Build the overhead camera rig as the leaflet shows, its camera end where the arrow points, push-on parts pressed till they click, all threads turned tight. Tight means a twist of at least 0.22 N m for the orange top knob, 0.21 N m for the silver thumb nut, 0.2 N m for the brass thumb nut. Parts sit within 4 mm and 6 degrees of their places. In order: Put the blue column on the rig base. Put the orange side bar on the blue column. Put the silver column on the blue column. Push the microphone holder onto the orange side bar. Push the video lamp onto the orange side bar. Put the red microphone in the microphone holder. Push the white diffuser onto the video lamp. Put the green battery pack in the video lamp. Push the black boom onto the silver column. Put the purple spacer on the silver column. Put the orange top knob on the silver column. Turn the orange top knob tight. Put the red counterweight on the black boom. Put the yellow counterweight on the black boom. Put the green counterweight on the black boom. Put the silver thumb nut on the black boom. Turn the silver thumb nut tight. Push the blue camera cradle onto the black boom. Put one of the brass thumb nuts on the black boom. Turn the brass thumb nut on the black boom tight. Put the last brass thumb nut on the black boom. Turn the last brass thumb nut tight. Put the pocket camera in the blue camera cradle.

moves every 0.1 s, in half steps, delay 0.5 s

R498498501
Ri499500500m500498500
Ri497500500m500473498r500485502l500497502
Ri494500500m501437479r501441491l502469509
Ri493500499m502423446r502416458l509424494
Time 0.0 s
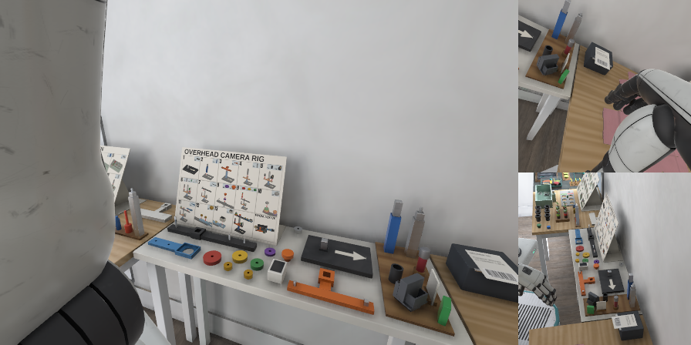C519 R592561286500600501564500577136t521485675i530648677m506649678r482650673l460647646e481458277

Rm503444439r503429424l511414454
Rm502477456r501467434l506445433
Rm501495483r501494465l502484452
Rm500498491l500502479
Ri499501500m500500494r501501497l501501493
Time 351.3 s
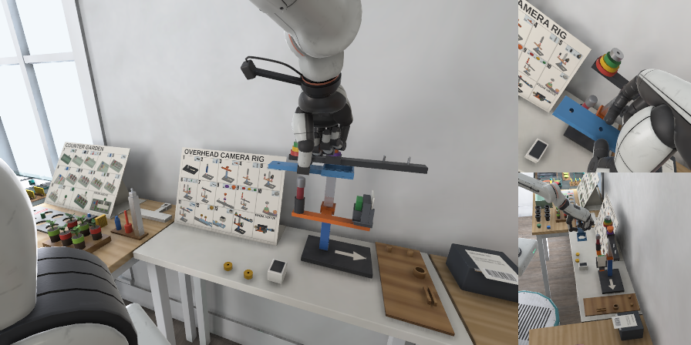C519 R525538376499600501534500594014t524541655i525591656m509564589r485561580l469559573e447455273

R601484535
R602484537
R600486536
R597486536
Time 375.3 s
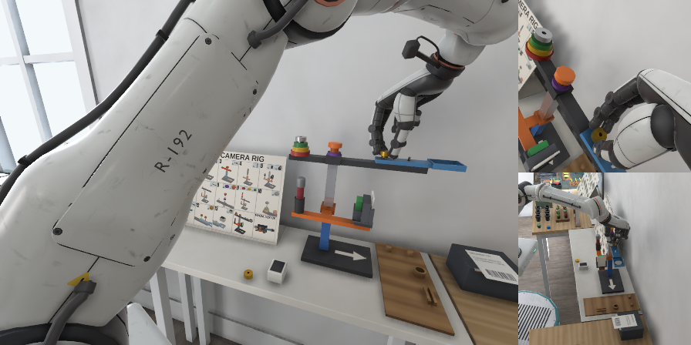C519 R579529397496600501484499599013t516549677i539581678m515586678r486559587l469557579e504474311

Rt503500499i498502499m497501500
Rt504498499i500505499m495503501
Rt502497499i502504499m496505501
Rt495496500i507501500m501508501
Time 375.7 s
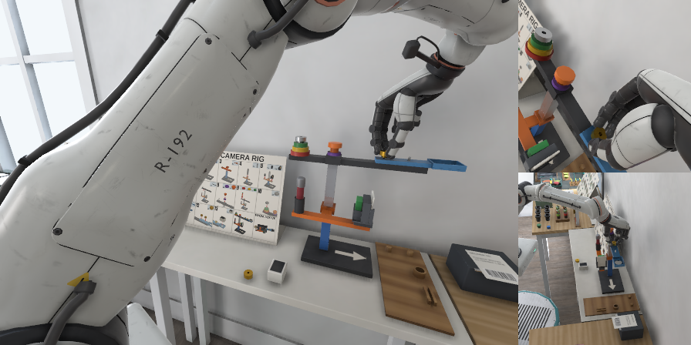C519 R579529397496600501484499599014t526548677i531587678m507579677r486559587l469557579e504474311

Rt486497500i512495500m508511500
Rt481500500i513490500m513511500
Rt485503500i509489500m511507500
Rt494508499i502491499m507500499
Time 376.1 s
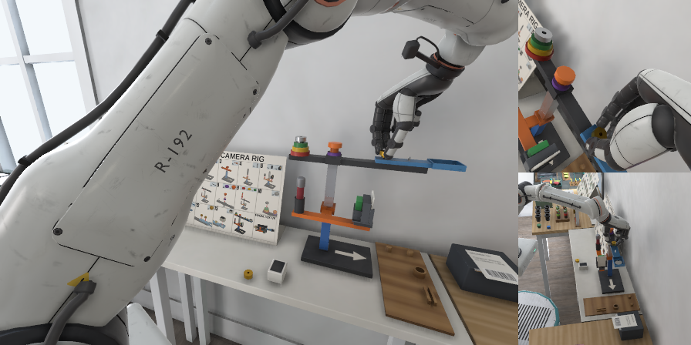C519 R579529397496600501484499599015t531547677i527590678m503577677r486559588l469557579e504474311

Rt503514498i496491498m502492498
Rt507517497i493491498m499489498
Rt510514497i495495499m498489497
Ri495495499
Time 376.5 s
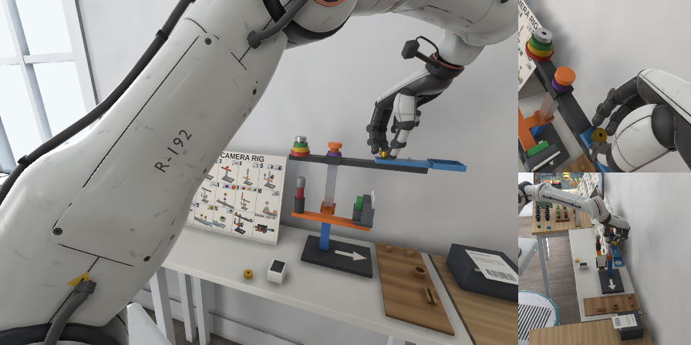C519 R579529397496600501484499599023t522544677i537589678m506587678r486559588l469557579e504474311

Rt510514496i495496498m497490497
Rt511514496i494496498m495490497
Rt512515495i494497497m494489497
Rt512516495i493496497m494488497
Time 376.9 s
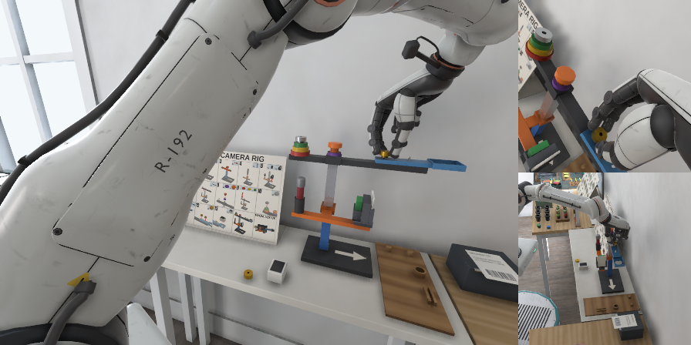C519 R579529397496600501484499599012t513550676i541578677m516588677r486559588l469557579e504474311

Rt511518495i493495497m495488498
Ri493494497m497489498
Rt506519495i495492497m498490498
Rt504502499i497501499m497500500
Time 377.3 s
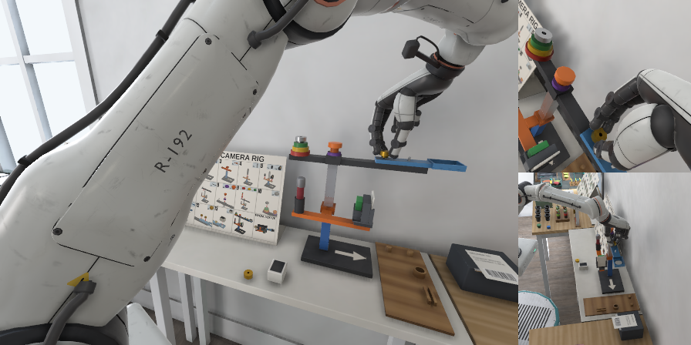C519 R579529397496600501484499599014t516548677i537581678m514586678r486559588l469557579e504474311

Rt503498499i500504499m495502500
Rm495504501
Rt498497500i505501500m498506501
Rt490497500i510497500m505510500
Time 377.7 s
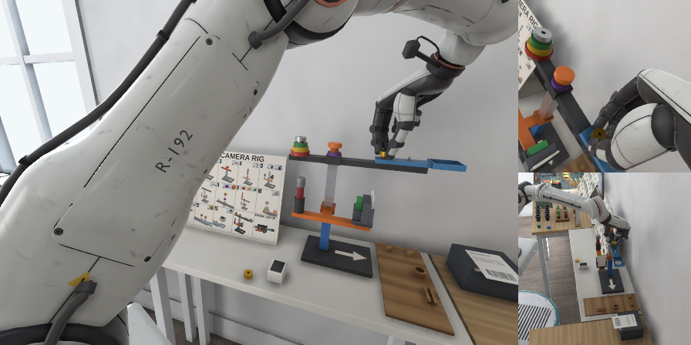C519 R580529397496600501484499599014t526547677i530587678m507579677r486559588l469557579e505474311

Rt483499500i514491500m512512500
Rt483501500i512489500m513510500
Rt490505500i505490500m509503500
Rt499511498i497491499m504495498
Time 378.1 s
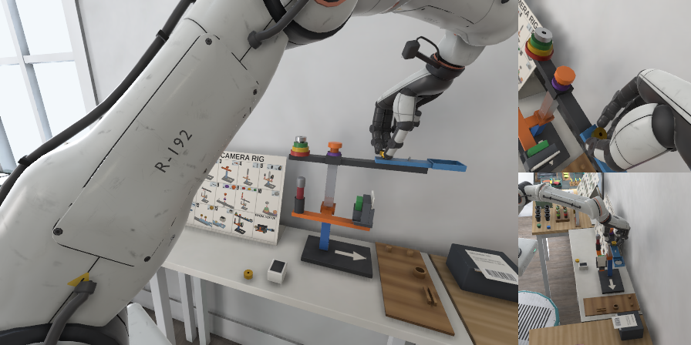C519 R579529397496600501484499599016t531547677i527591677m502578677r486559588l469557579e504474311

Rt506517497i493491498m500489498
Rt510515497i494494498m498488497
Ri495495498
Rt510514497i495495498m497491497
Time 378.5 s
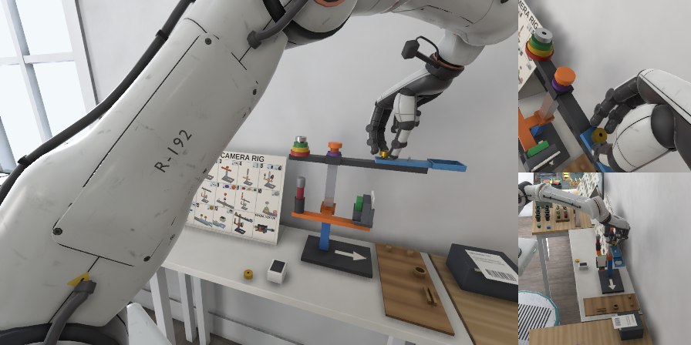C519 R579529397496600501484499599022t515545677i542584678m511591678r486559588l469557579e504474311

Rt509515495i495495497m496491497
Rt510515495i494495497m495491497
Rt510516495i493495497m495490498
Rt509517495i492495497m495489498
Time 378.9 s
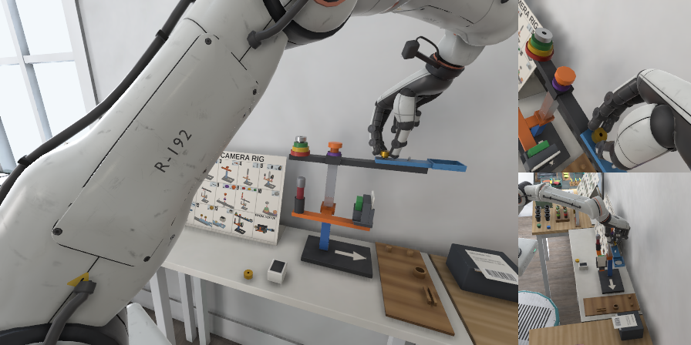C519 R579529397496600501484499599012t512550676i540578678m516587677r486559588l469557579e504474311

Rt508518495i493494497m496489498
Ri494493497m497490498
Rt504502499i496501499m497499500
Rt503500499i499503499m496501500
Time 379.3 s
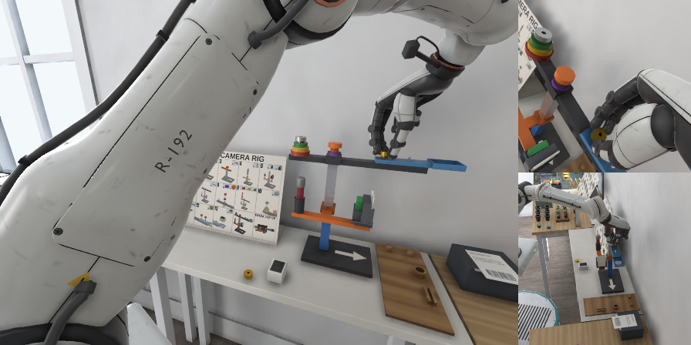C519 R579529397496600501484499599014t519548677i537583678m512584677r486559588l469557579e504474311

Rt503497499i501504500m495503501
Rt500497499i503503500m497504501
Rt493496500i508499501m502508501
Rt485498500i513493500m509511500
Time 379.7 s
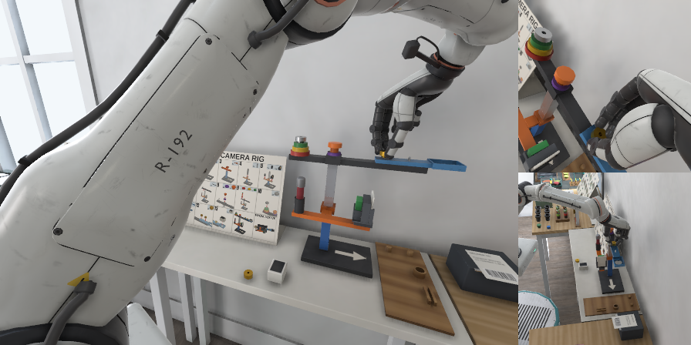C519 R579529397496600501484499599013t528548677i528588678m506577677r486559588l469557579e504474311

Rt482501500i513489500m513511500
Rt487504500i508490499m511506500
Rt496509499i500491499m506498499
Rt504515498i494491498m502491498
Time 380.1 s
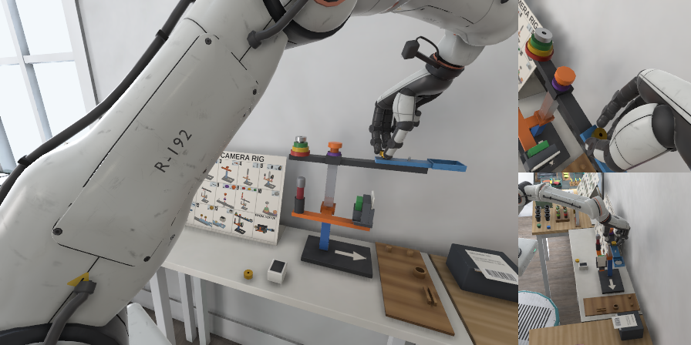C519 R579529397496600501484499599018t531546676i528592678m500579678r486559588l469557579e504474311

Rt507517497i493491498m499489498
Rt509514497i495495498m498490497
Rt510513497i496496498
Rt511514496i495496498m496490497
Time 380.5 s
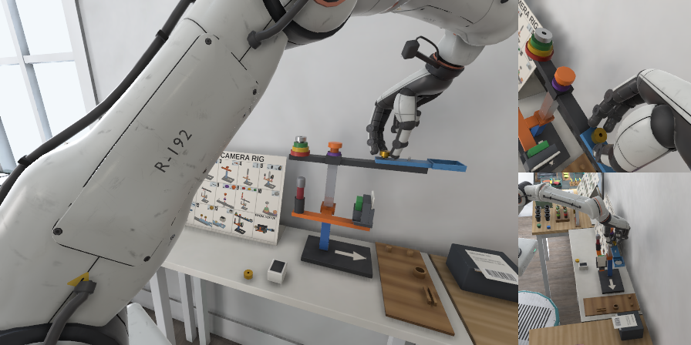C519 R579529397496600501484499599020t513545676i543582678m513592678r486559588l469557579e504474311

Rt511514496i494497498m495489497
Rt511515495i493496497m494489497
Rt511516495i493496497m494488497
Rt510518494i493495497m495488497
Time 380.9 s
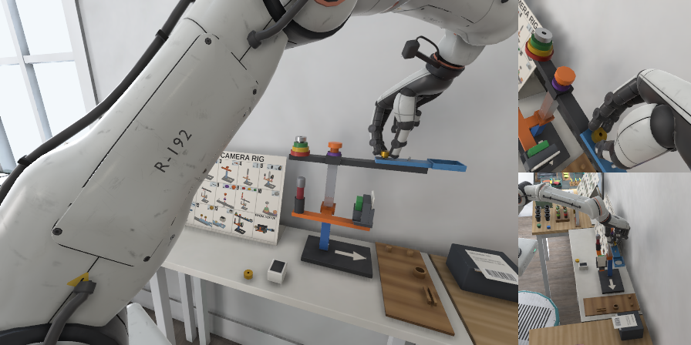C519 R579529397496600501484499599012t513550677i539578678m516587678r486559588l469557579e504474311

Rt508519494i493493497m497488497
Rt506519495i495492497
Rt504501500i498501500m497500501
Rt503498499i501504499m495503501
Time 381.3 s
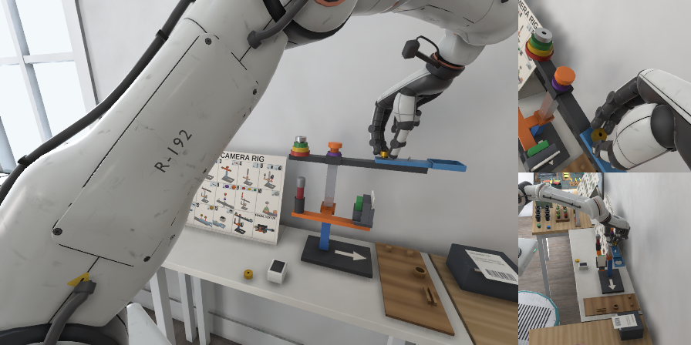C519 R579529397496600501484499599015t517548677i536582678m512585678r486559588l469557579e504474311

Rt502497499i502504499m495504501
Rt496496499i506501499m499507500
Rt488497500i511495500m506510500
Rt482499500i513490500m512512500
